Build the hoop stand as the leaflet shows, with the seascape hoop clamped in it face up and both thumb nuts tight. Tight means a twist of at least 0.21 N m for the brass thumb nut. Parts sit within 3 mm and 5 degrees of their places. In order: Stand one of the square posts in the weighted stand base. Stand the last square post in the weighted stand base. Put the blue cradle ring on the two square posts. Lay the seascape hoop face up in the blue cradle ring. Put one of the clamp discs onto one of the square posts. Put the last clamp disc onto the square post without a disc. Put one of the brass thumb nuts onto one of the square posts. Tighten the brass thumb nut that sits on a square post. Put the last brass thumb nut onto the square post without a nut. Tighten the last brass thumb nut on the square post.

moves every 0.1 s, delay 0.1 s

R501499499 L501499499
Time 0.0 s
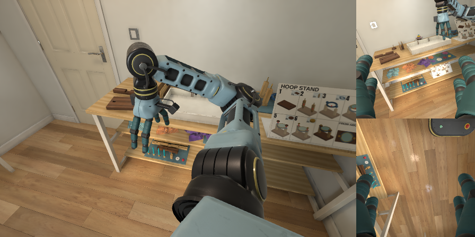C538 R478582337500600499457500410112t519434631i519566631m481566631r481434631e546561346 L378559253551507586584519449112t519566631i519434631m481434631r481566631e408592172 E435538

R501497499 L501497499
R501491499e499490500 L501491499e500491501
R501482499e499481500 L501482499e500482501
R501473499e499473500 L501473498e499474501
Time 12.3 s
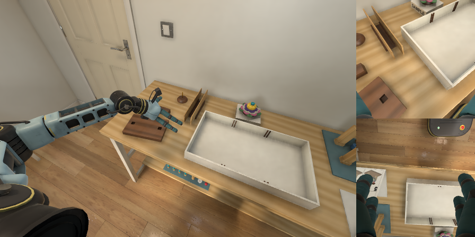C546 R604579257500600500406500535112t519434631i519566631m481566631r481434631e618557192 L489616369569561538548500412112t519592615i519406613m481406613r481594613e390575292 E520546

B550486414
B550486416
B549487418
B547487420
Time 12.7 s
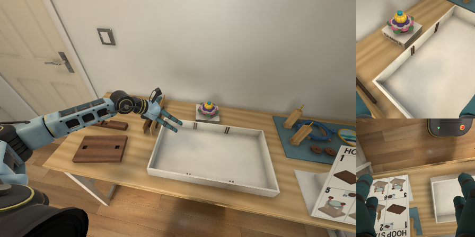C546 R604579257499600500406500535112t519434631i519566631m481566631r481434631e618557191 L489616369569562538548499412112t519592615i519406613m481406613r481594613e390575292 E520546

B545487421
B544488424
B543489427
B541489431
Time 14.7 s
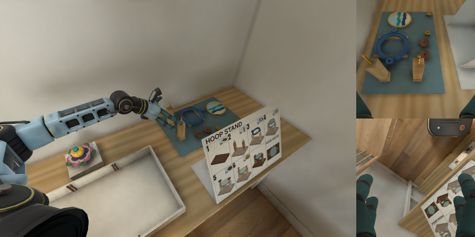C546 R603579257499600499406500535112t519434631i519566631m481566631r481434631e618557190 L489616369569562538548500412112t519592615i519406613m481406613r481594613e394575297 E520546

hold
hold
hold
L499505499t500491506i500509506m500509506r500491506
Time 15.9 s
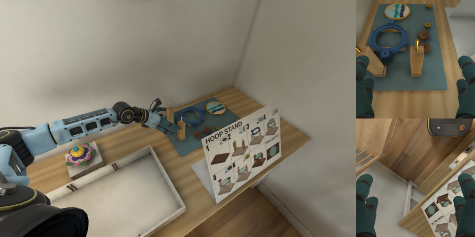C546 R604579257499600500406500535112t519434631i519566631m481566631r481434631e618557190 L488627368569561538548500412112t519565631i519430629m481430629r481570629e394578296 E520546

Lt500488500i500512501m500512501r500488501
Lt500489500i500512500m500512500r500488500
Lt500494500i500511500m500511500r500488500
Lt500495500i500511500m500511500r500489500
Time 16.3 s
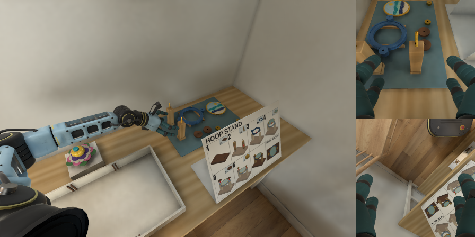C546 R604579257499600500406500535112t519434631i519566631m481566631r481434631e618557190 L488631367569561538548500412086t519548631i519447631m481447631r481553631e395579296 E520546

Lt500495500i500504500m500504500r500496500
Li500504500m500504500r500496500
Lt500499500
L500500499t500491500i500515500m500515500r500485500
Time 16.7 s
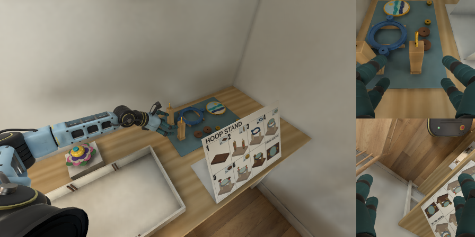C546 R604579257499600500406500535112t519434631i519566631m481566631r481434631e618557190 L488631367569562538548500412073t519543631i519454631m481454631r481546631e395579296 E520546

L506505502t500497500i500504500m500504500r500495500
L513511505t500497500i500504500m500504500r500496500
L519517509500499500500t500501500r500501500
L523520512
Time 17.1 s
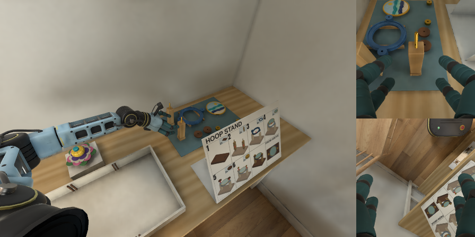C546 R604579257499600500406500535112t519434631i519566631m481566631r481434631e619557190 L490632368569561538548500412062t519539631i519461632m481461631r481539631e396581297 E520546

L524522512
L523521512
L520518510501499501500
L516515508
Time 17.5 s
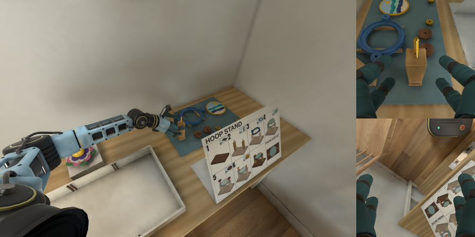C546 R604579257499600500406500535112t519434631i519566631m481566631r481434631e618557190 L498640373569562538549499413062t519539631i519461632m481461631r481539631e404587300 E520546

L510510505
hold
hold
Lt500495500i500504500m500504500r500496500
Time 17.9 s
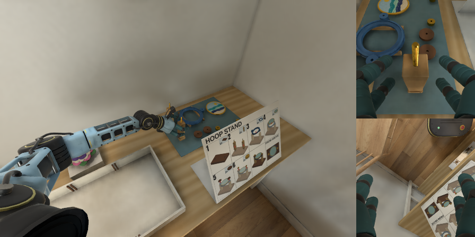C546 R603579257499600500406500535112t519434631i519566631m481566631r481434631e618557190 L502643374568562539549500413062t519539631i519461632m481461631r481539631e410591302 E520546

Lt500488500i500512500m500512500r500488500
Lt500488500
Lt500488500i500512500m500512500r500488500
Lt500487500i500513500m500513500r500487500
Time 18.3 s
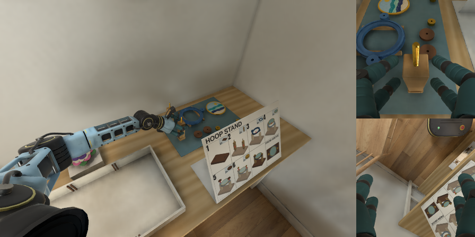C546 R604579257499600500406500535112t519434631i519566631m481566631r481434631e618557190 L502643375568562539550500413044t519529631i519469632m481469632r481530632e410591302 E520546

Lt500488500i500513500m500513500r500487500
Lt500492497i500513496m500512496r500488496
Lt500483491i500528486m500527487r500473487
Lt500473484i500542473m500541474r500460474
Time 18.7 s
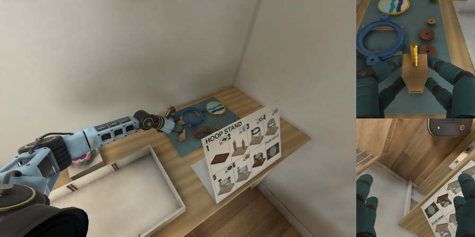C546 R604579257499600500406500535112t519434631i519566631m481566631r481434631e618557190 L502643375568562539550500413025t519520631i519479632m481479632r481520632e410591302 E520546

Lt500470484i500544470m500543471r500457471
hold
Lm500543471
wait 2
L499488499
L498476500500499500500
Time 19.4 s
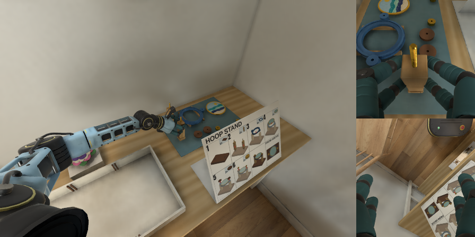C546 R603579257499600500406500535112t519434631i519566631m481566631r481434631e618557190 L502643375568562539550500413023t519519630i519480631m481480631r481519631e410591302 E520546

L490463504499494500500
L480456507499488501500
L467454514499480501500
L457455519499473501500
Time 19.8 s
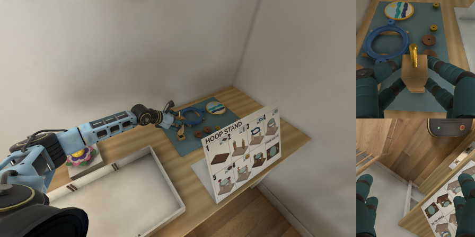C546 R603579257499600500406500535112t519434631i519566631m481566631r481434631e618557190 L499634376566563542554500416023t519519630i519480631m481480631r481519631e406587302 E520546

L450458523499469501500
L447459524499467501500
L446459525500466500500
L447460524501466500500
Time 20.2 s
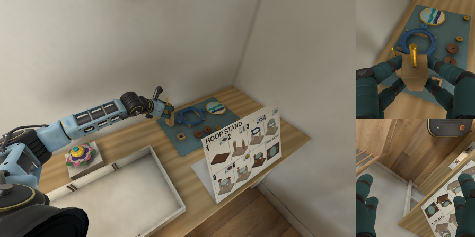C546 R604579257499600500406500535112t519434631i519566631m481566631r481434631e618557190 L484620383548564559578500437023t519519630i519480631m481480631r481519631e400581300 E520546

L450462523502467500500
L454466521502470500500
L463472517502476499500
L473480512502482499500
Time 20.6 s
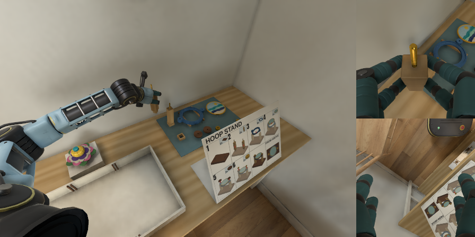C546 R604579257499600500406500535112t519434631i519566631m481566631r481434631e619557190 L467608392524563574595500469023t519519630i519480631m481480631r481519631e397578300 E520546

L484488507
hold
L497498500t500472486i500544470m500543470
hold
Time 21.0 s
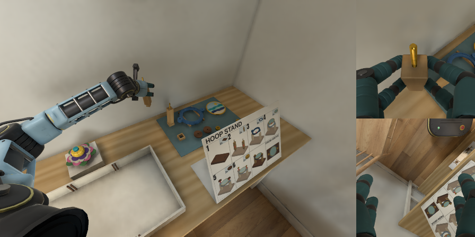C546 R604579257499600500406500535112t519434631i519566631m481566631r481434631e618557190 L460603395513562577599499483023t519519630i519480631m481480631r481519631e398577300 E520546

hold
B498500502
B492501509
B483502520
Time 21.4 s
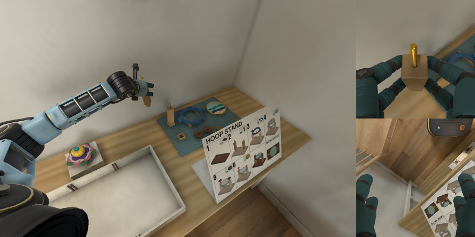C546 R603579257499600499406500535112t519434631i519566631m481566631r481434631e618557190 L460603395513562577599500484023t519519630i519480631m481480631r481519631e398577300 E520546

B473502532
L496497495501500500500 B463502542
B455503551
B449503559
